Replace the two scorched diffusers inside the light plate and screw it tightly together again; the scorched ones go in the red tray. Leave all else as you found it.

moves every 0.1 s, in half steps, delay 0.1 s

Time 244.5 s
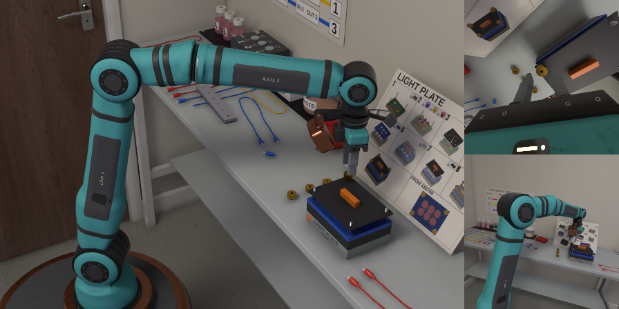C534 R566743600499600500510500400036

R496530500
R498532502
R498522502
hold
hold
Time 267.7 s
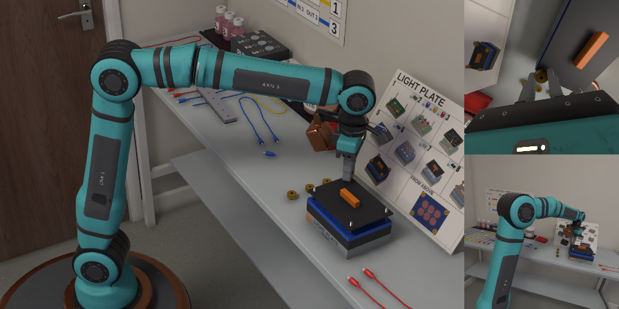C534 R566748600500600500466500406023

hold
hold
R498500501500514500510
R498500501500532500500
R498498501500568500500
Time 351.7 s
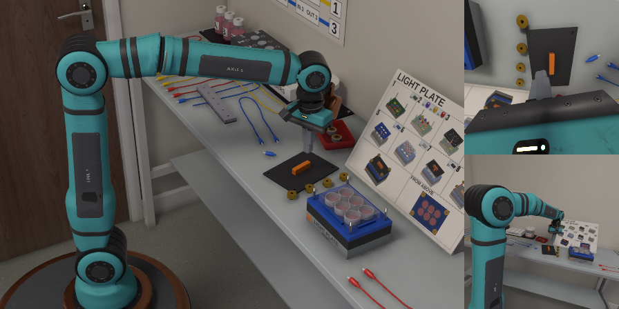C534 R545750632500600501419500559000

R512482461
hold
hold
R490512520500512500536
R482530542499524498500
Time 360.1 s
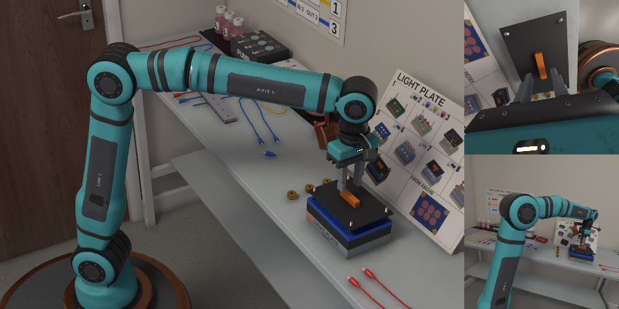C534 R563740581500600500413500450035

R444514616500458500500
R443526617500456500500
R445546614500456500500
R451564604501458501500
R458582582501462501500
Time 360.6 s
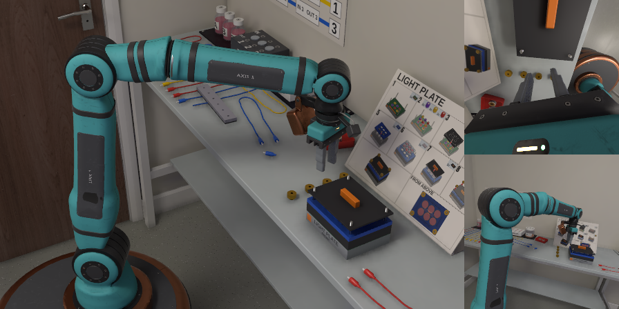C534 R551743605500600499434500425035

R470590559503468500500
R482582534502478499500
R490562515502486499500
R496532505
hold
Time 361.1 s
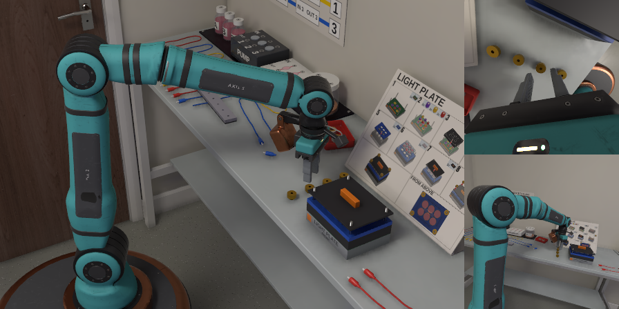C534 R545762618500600500453500412035

R498500501
hold
hold
R499510503
R497524504
R497534504
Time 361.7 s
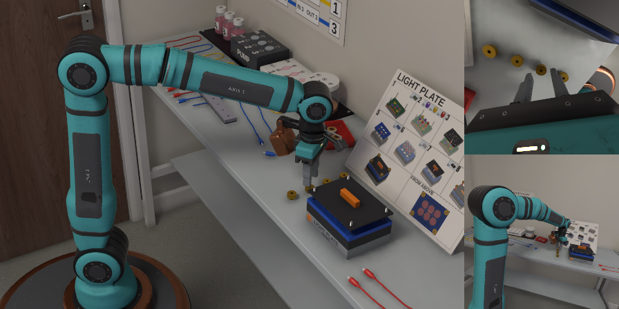C534 R545765619500600500454500411035

R496534502
R498528501
R498522501
R498512501
hold
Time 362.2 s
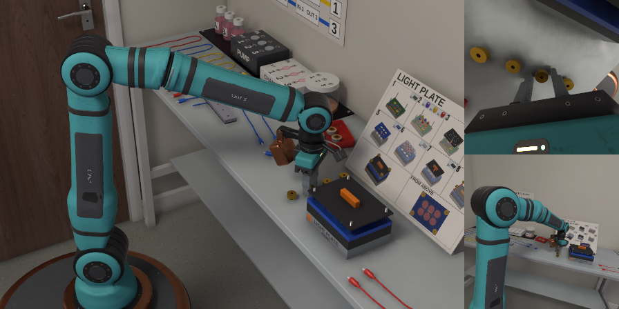C534 R545772619500600500454500411035

hold
hold
R498496501500500500465
hold
R498498501
hold
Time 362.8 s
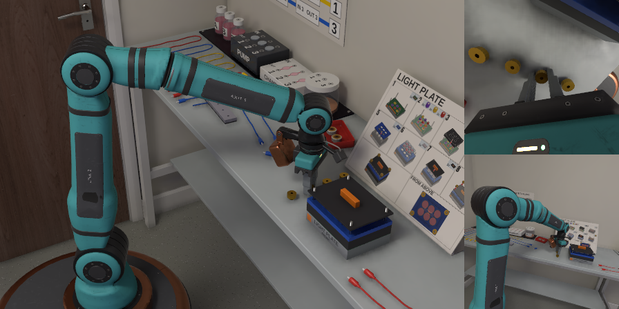C534 R545773619500600500454500411023

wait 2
R498482501
R497464499498498501500
R501436497498494501500
R509416491500490500500
R521402480500488500500
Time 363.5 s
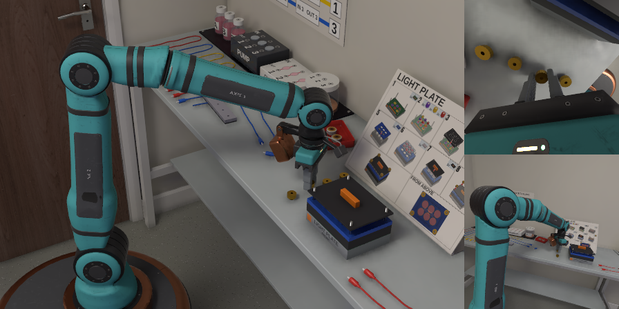C534 R545767619500600500455500411023

R535398467500488500500
R550406455500490500500
R561416445500490500500
R568428439500492500500
R570444438499492498500
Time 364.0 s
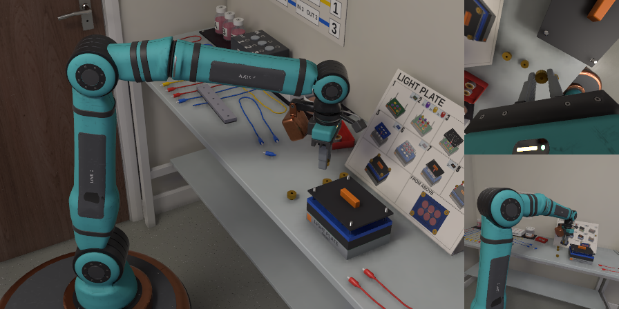C534 R554746611499600500463500407023

R556476449499494498500
R538506465497494499500
R517518483
R506512494
hold
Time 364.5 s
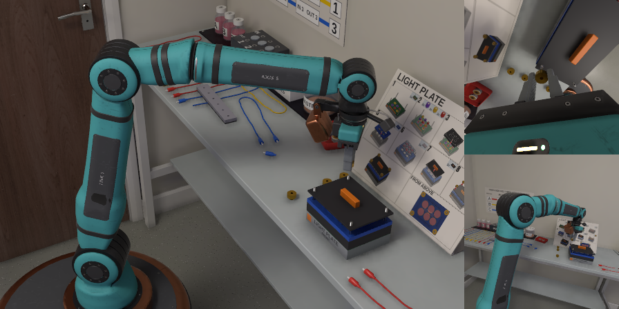C534 R566741601500600500468500405023

hold
hold
R496508501
R496518501502500499500
R496524501
R498520501
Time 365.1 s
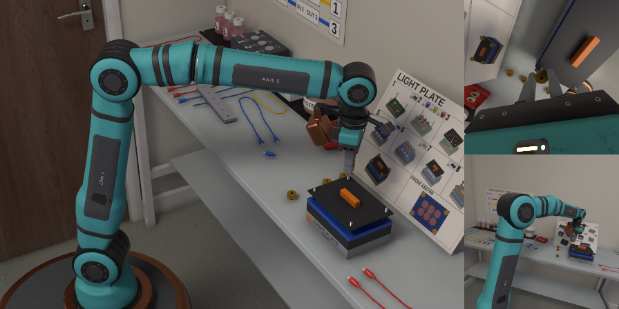C534 R566744600500600500468500405023

R498518501
R498516501
hold
hold
R498500501
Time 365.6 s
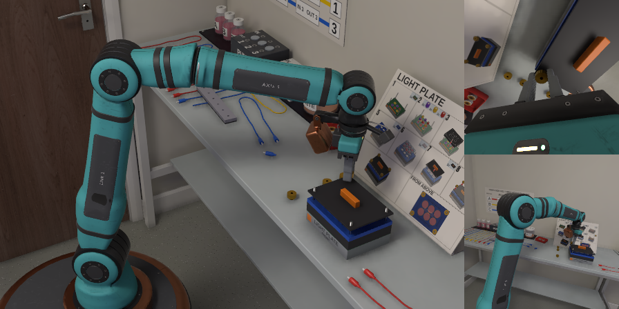C534 R566748600500600500468500405023

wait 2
R498500501500512500500
R498500501500532500500
R498500501500568500500
R498500501500600500500
R498500501500620500500
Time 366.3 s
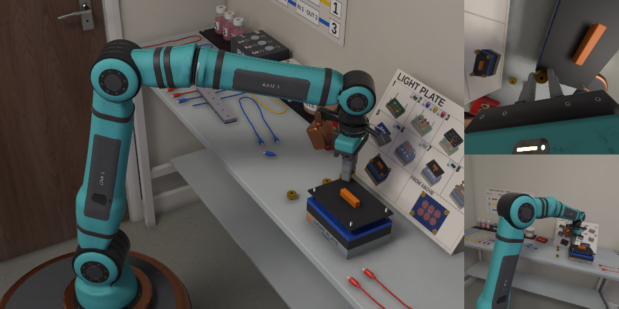C534 R566748600500600500444500417023

R497500500500624500500
R497500500500626500500
R497500501500626500500
R498500501498626499500
R498500500498626500500
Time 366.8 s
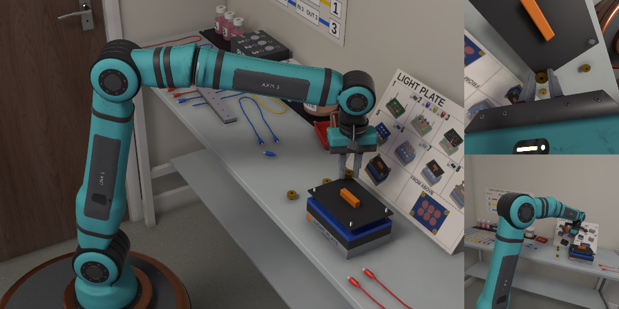C534 R566748600500600501400500503023

R498500500500626500500
R498500501500626500500
R498500501500626500500
R497500500500626500500
R497500500500628500500
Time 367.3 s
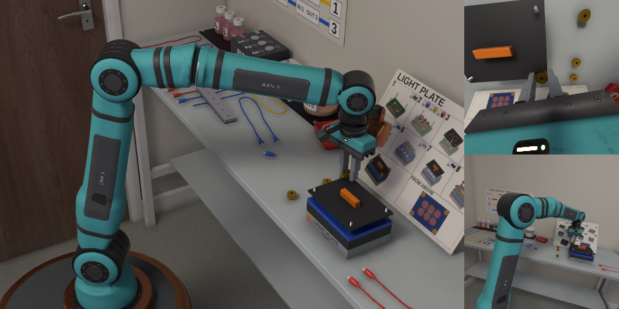C534 R566748600500600500449500586023

R497500501500628500500
R498500501500626500500
R498500500500626500500
R498498500500626500500
R498498501500626500500
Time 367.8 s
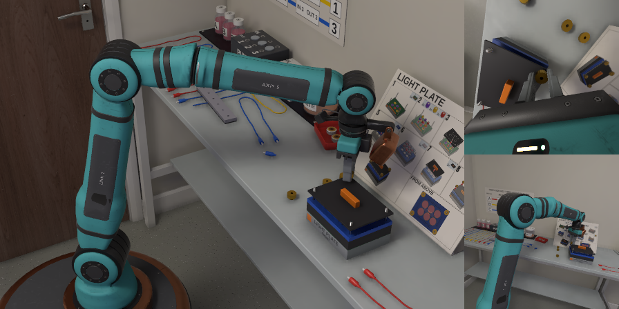C534 R566748600500600500546500589023

R498498501500626500500
R497498500500626500500
R497498501500626500500
R497498501500626500500
R498498502500626500500
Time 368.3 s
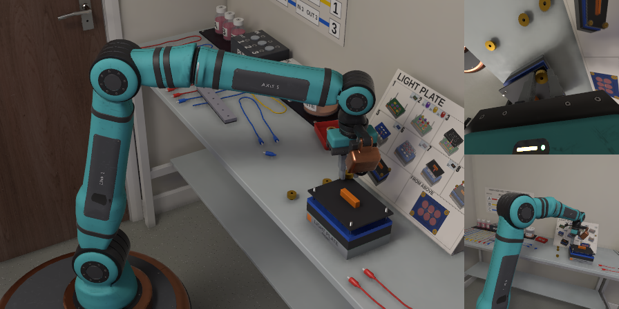C534 R566749600500600500598500518023

R498498500500624500500
R498498500500624500500
R498498501500624500500
R497498500500626500500
R497498500500626500500
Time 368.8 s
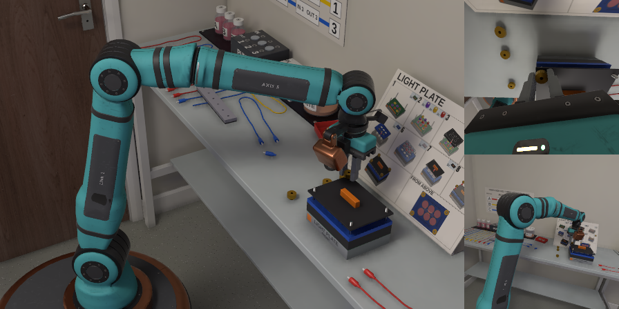C534 R566749600500600500560500420023

R497498501500606500500
R497498501500562500500
hold
R498498500500504500500
hold
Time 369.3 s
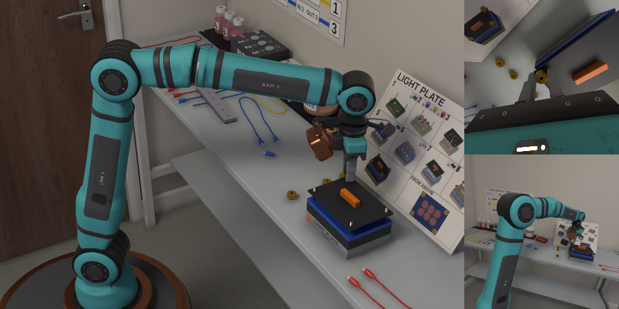C534 R566749600500600500506500400023

hold
R498498500500486500510
R498498500500468500500
R498498500500432500500
R498498502500400500500
R498498501500378500500
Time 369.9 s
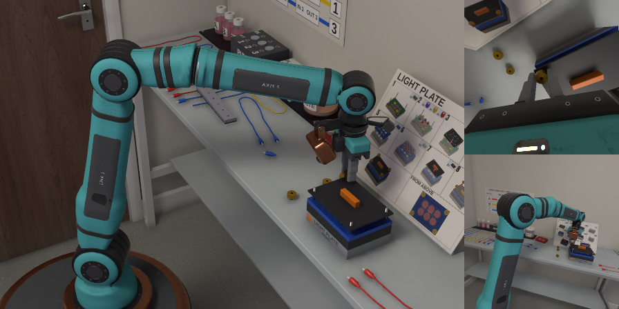C534 R566749600500600500533500406023

R497498501500372500500
R497498500500374500500
R497498500500374500500
R497496502500374500500
R498496501500374500500
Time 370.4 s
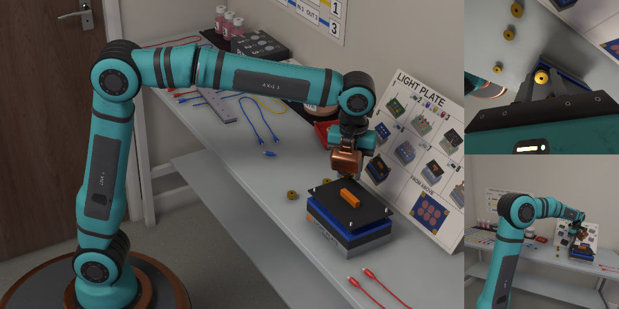C534 R566749600500600500598500478033

R498496502500374498500
R498498502500374498500
R496498501501374498500
R497496501500374500500
R497496500500374500500
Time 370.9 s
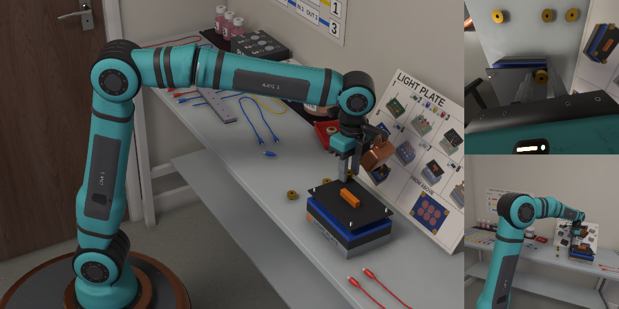C534 R566749600500600500570500572033

R498498501500374500500
R496498502500374500500
R498498501500374500500
R498496500500374500500
R498496500502374498500
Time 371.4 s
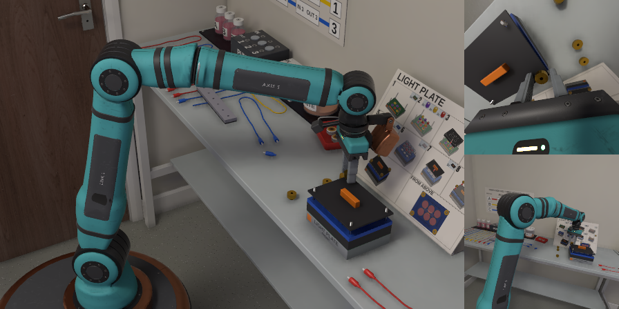C534 R566749600500600500475500597033

R497496501503374499500
R497498501500374500500
R497498500500374500500
R498498501500374500500
R496496502500374500500
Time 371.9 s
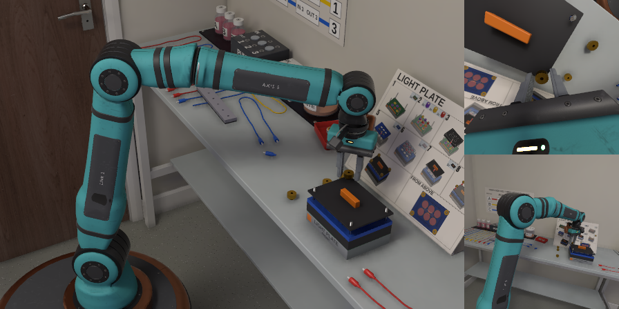C534 R566749600500600500405500530033

R496496503500376500500
R496498502500410500500
R498498500500454500500
hold
hold
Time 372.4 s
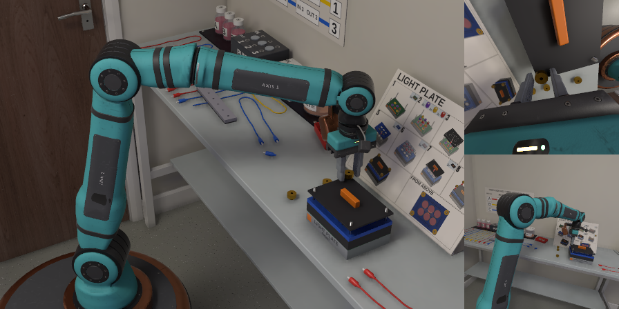C534 R566749600500600500408500460033

hold
R497496501500516500467
R497496501500534500500
R497498501500570500500
R497498501500600500500
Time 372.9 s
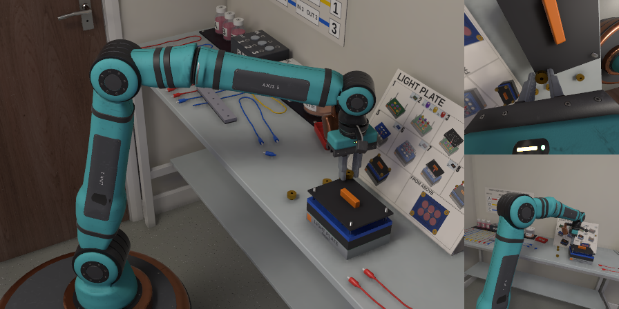C534 R566749600500600500405500469024

R498498502500620500500
R498498502500626500500
R498498502500626500500
R498498501500626500500
R498498501500626500500
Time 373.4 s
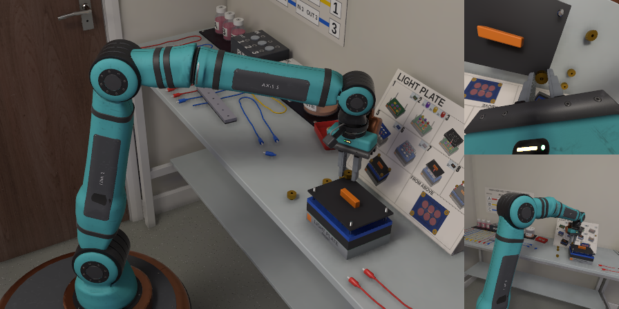C534 R566749600500600500423500564023

R499498501500626500500
R499498502500626500500
R499498502500626500500
R500498500500626500500
R500498500500626500500
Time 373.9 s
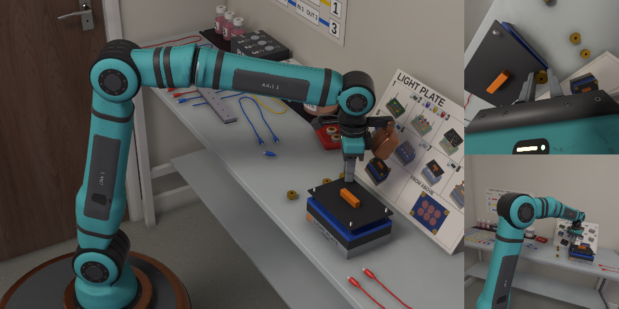C534 R566749600500600500514500599023

R500498500500626500500
R500498500499626498500
R500498500499626498500
R499498499499628499500
R498498499500628500500
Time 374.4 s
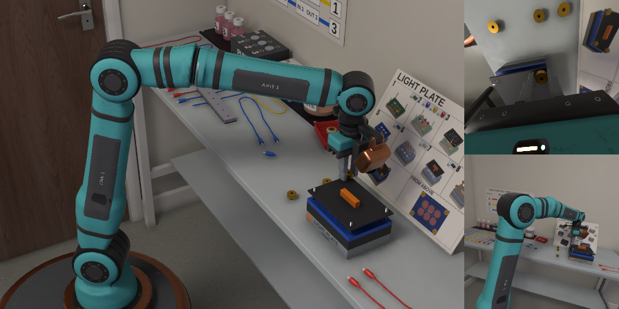C534 R566749600500600500591500541023

R498498499500626500500
R498498500498626500500
R498498500498626500500
R497498499500626500500
R497498499500626500500
